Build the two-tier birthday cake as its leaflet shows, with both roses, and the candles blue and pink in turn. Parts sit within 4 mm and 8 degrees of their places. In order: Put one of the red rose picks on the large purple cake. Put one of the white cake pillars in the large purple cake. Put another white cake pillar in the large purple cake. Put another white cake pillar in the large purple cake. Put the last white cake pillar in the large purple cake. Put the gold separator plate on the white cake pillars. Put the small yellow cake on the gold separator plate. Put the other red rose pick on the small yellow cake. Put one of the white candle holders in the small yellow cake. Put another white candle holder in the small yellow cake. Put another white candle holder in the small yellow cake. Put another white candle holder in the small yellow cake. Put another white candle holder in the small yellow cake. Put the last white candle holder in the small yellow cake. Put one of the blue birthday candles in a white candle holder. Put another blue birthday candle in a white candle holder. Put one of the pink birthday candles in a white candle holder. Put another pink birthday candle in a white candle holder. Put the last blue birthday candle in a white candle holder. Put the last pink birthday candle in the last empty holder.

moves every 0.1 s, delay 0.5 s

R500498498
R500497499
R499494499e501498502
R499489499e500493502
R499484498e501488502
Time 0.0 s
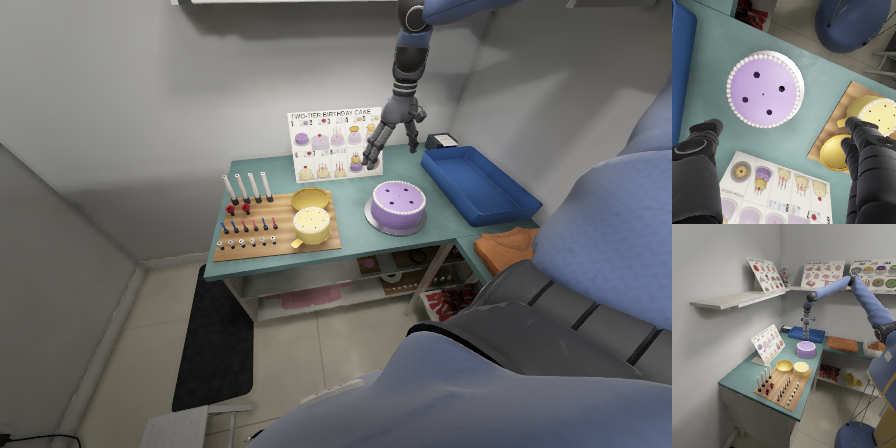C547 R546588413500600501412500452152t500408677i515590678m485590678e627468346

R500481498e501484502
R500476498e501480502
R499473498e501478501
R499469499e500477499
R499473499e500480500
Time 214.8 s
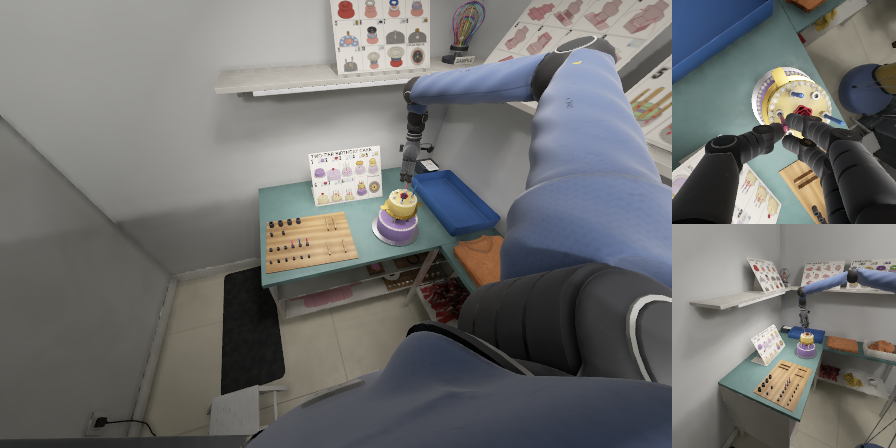C547 R582647464503599487462489408000t500490676i515511678m485508677e619526379

R499501498
R499501498
R500501498
R500501498
R500502498
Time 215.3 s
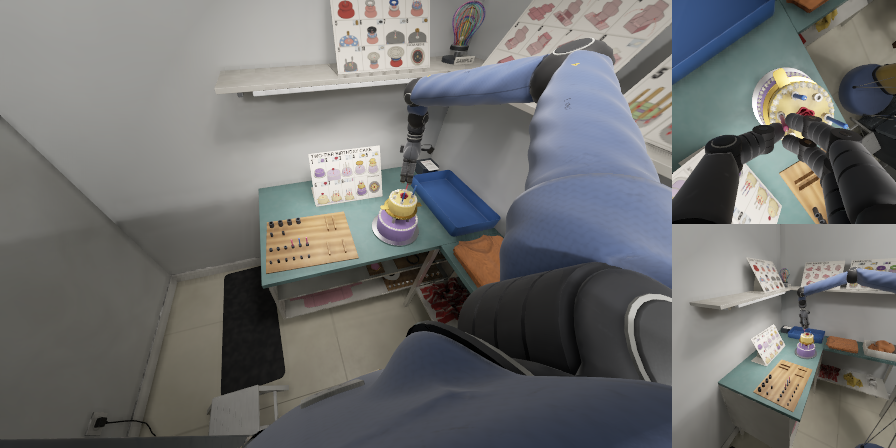C547 R583649465503599486462489408000t500490676i515511678m485508677e619527380

R499503498
R499503498
R500502498
R500500498
hold
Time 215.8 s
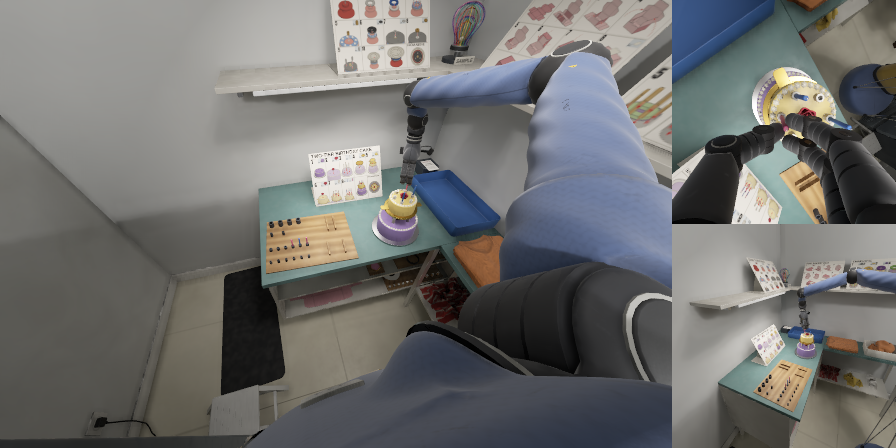C547 R583650465503599486462489408000t500490676i515511678m485508677e618527380

hold
Rt500501500i500497499
R499497498t500499500i500499500
Rt500499500i500502500m500502500
Rt500497500i500503500m500503500
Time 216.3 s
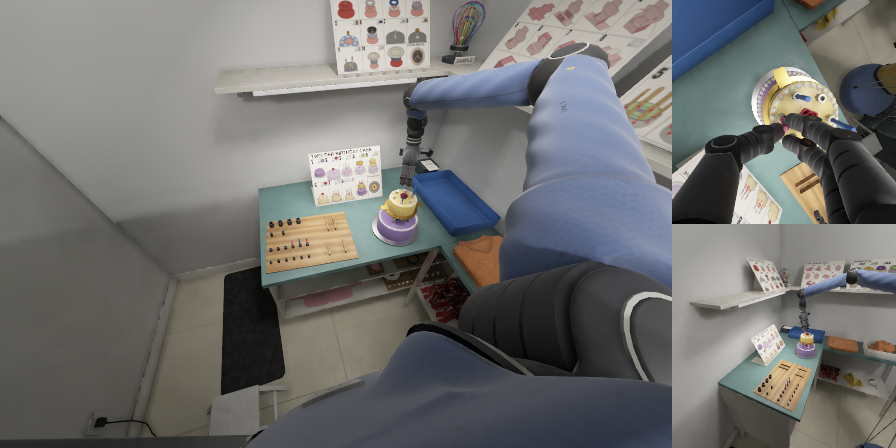C547 R583652465503599486462489408000t500490676i515511678m485508677e618528380

R500497498t500496500i500504500m500505500
R500494498t500492500i500508500m500509501
R500487498t500492500m500509501
R498480498
R492476496t500497500
R482478493m500502500
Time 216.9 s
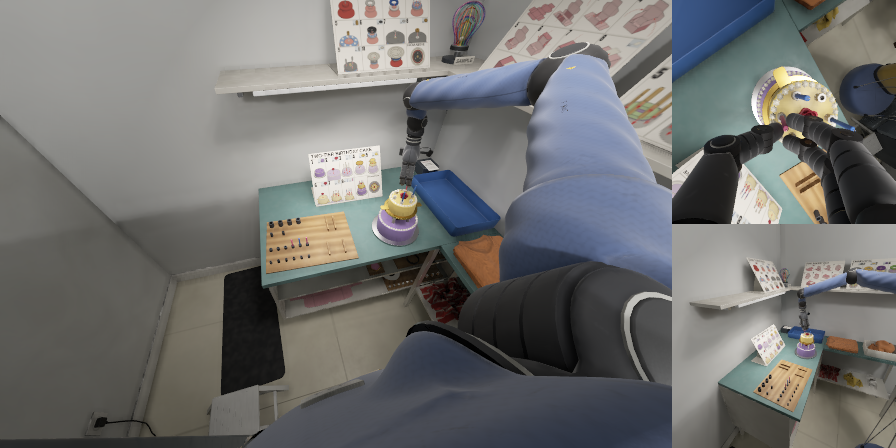C547 R583652465503599487462489408001t500488677i515512678m485510677e618528380

R467486487500499500500t500499500e488494506
R452494484e483496509
R443501481499499500500e478500512
R438505479499498500500e474501514
R438507478500497500500e474504514
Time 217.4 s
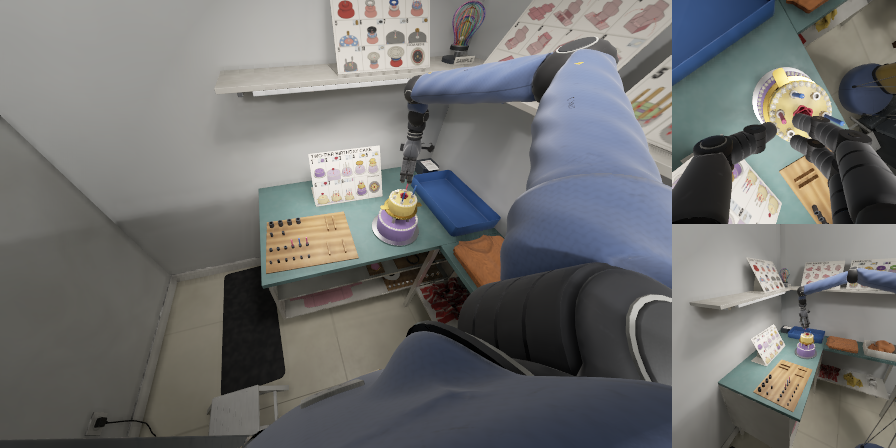C547 R582645464503599487462489408018t500479677i515520678m485519678e619526379

R437508479500497501500e472504514
R439510478500497501500e469505515
R438511479500496501500e465506516
R437513479500496501500e463508516
R439514479500496501500e462509515
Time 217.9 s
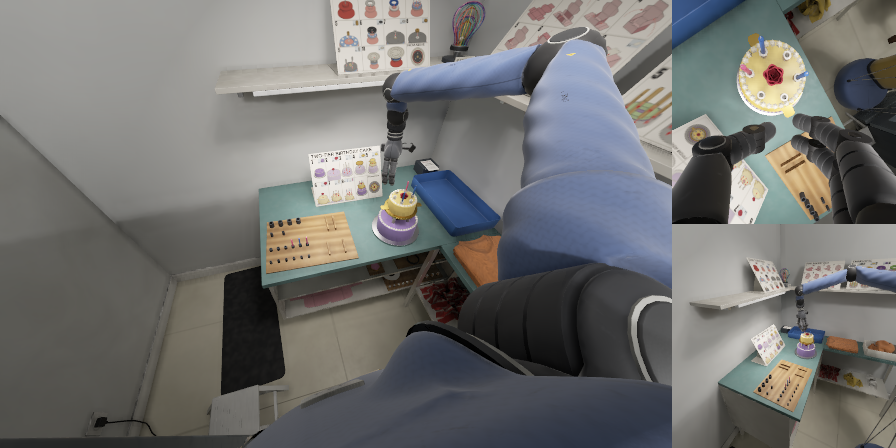C547 R555644456504599487464489407020t500478677i515520678m485520678e610523383

R440514479500496501500e461509514
R439515479500495501500e457510514
R440517479500495501500e455512513
R440518479500495501500
R441520479500496500500
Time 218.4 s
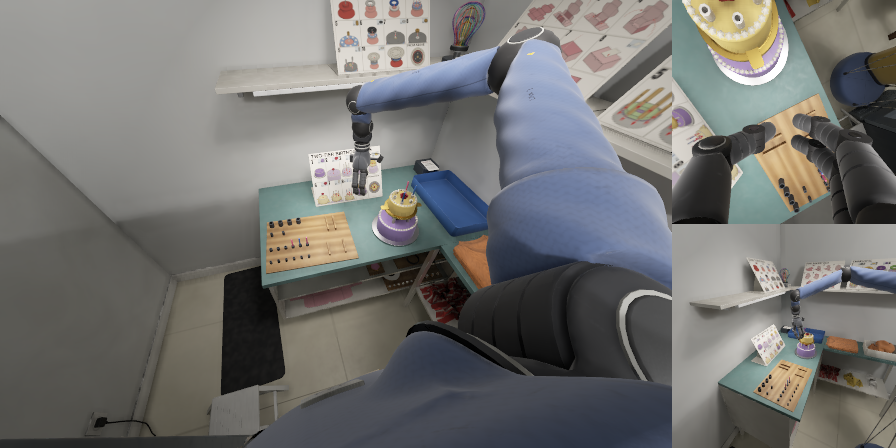C547 R526650447505599487470489405020t500478677i515520678m485521678e596524389

R442521481500496500500
R442523481500496501500e450518507
R443526480500496501500e450520505
R444529480501497501500e449523503
R447533481501497501500e450526501
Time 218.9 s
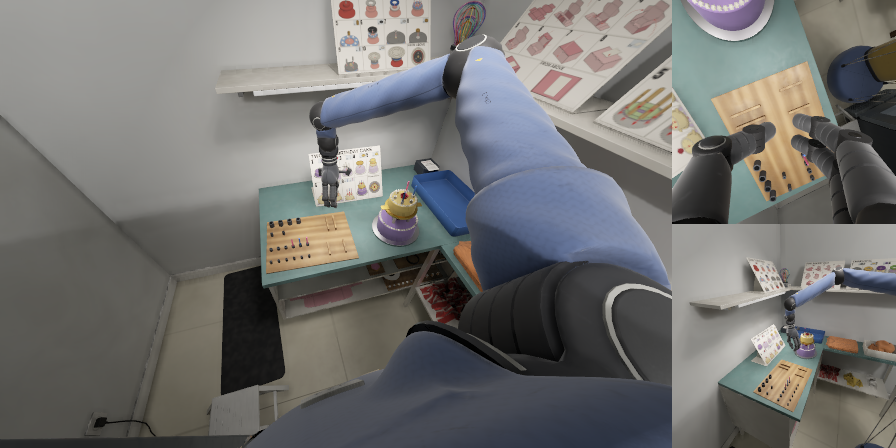C547 R495659436506599487478489403020t500478677i515520678m485521678e575528396

R452536483
R459538485
R470539489500499501500
R482535493
R493527496
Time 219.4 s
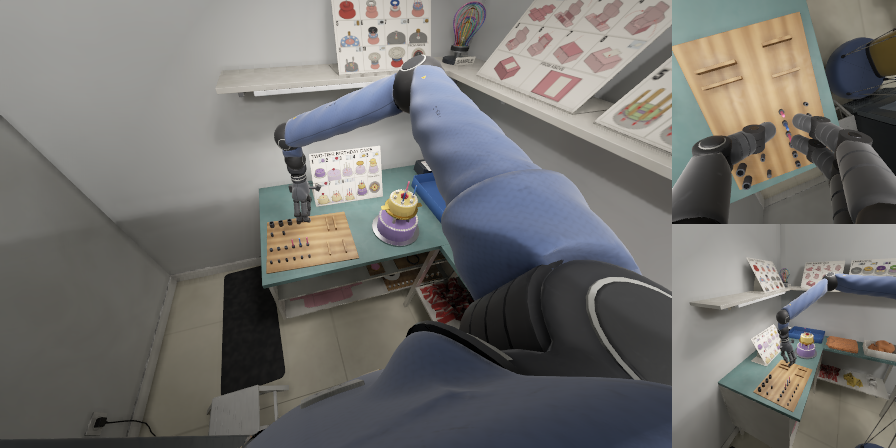C547 R462675426507599487485489402020t500478677i515520678m485521678e543540399

R498518498
R501508500
R501502498501500500500
R500498498
hold
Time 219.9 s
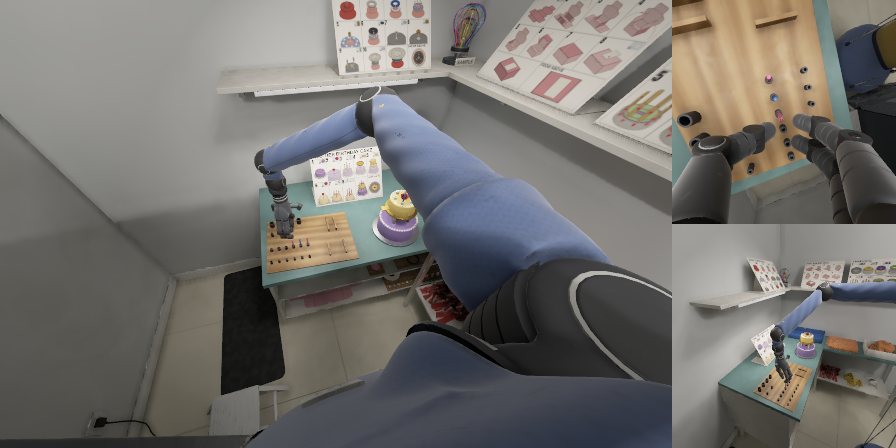C547 R446695420507599487487488402020t500478677i515520678m485521678e528554397

hold
R500499499
hold
R501499499
R501499499
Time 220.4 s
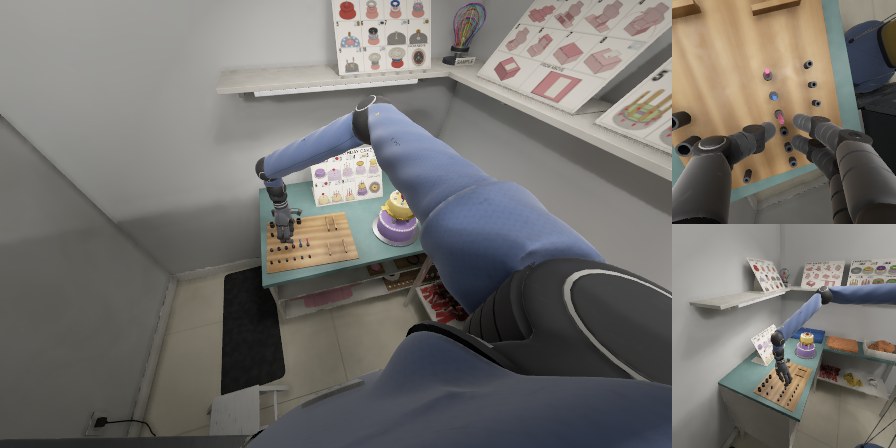C547 R446699421507599488487489401020t500478677i515520678m485521678e527556397

hold
hold
R499508499t500504500i500495500m500496500
R498516498t500505500m500495500
R499518498t500505500i500495500
R499512499t500505500i500494500m500495500e492509498
